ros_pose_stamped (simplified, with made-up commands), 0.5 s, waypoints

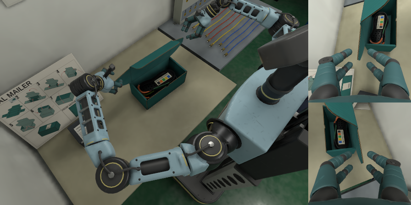R 526 -229 1051, 35 57 -74, 93 -27 23, 34, tips 19 -25 131, 19 25 131, -19 25 131, -19 -25 131. L 562 237 1048, 29 -61 -74, -95 -8 -30, 34, tips 19 25 131, 19 -25 131, -19 -25 131, -19 25 131. Base. Camera 87 436 1722, 35 -33 -88, -70 -72 -1
right_pose: {position: {x: 0.5263, y: -0.2292, z: 1.0513}, orientation: {x: -0.722, y: -0.592, z: -0.338, w: 0.118}}
right_gripper: {position: 0.0335}
right_thumb: {thumb_x: 0.0186, thumb_y: -0.0248, thumb_z: 0.1312}
right_index: {index_x: 0.0186, index_y: 0.0250, index_z: 0.1309}
right_middle: {middle_x: -0.0186, middle_y: 0.0246, middle_z: 0.1312}
right_ring: {ring_x: -0.0186, ring_y: -0.0251, ring_z: 0.1309}
left_pose: {position: {x: 0.5622, y: 0.2367, z: 1.0484}, orientation: {x: 0.652, y: -0.667, z: 0.339, w: 0.118}}
left_gripper: {position: 0.0338}
left_thumb: {thumb_x: 0.0186, thumb_y: 0.0253, thumb_z: 0.1310}
left_index: {index_x: 0.0186, index_y: -0.0247, index_z: 0.1308}
left_middle: {middle_x: -0.0186, middle_y: -0.0253, middle_z: 0.1311}
left_ring: {ring_x: -0.0186, ring_y: 0.0254, ring_z: 0.1311}
base: {forward: 0.0000, left: 0.0000, turn_left: 0.000}

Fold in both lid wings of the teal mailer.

right_pose: {position: {x: 0.5283, y: -0.2301, z: 1.0483}, orientation: {x: -0.700, y: -0.617, z: -0.347, w: 0.090}}
right_gripper: {position: 0.0338}
right_index: {index_x: 0.0186, index_y: 0.0254, index_z: 0.1309}
right_middle: {middle_x: -0.0186, middle_y: 0.0243, middle_z: 0.1311}
right_ring: {ring_x: -0.0186, ring_y: -0.0247, ring_z: 0.1309}
left_pose: {position: {x: 0.5623, y: 0.2355, z: 1.0488}, orientation: {x: 0.652, y: -0.667, z: 0.340, w: 0.118}}
left_gripper: {position: 0.0339}
left_thumb: {thumb_x: 0.0186, thumb_y: 0.0254, thumb_z: 0.1309}
left_index: {index_x: 0.0186, index_y: -0.0248, index_z: 0.1307}
left_middle: {middle_x: -0.0186, middle_y: -0.0259, middle_z: 0.1312}
left_ring: {ring_x: -0.0186, ring_y: 0.0259, ring_z: 0.1309}
base: {forward: 0.0000, left: -0.0001, turn_left: 0.000}
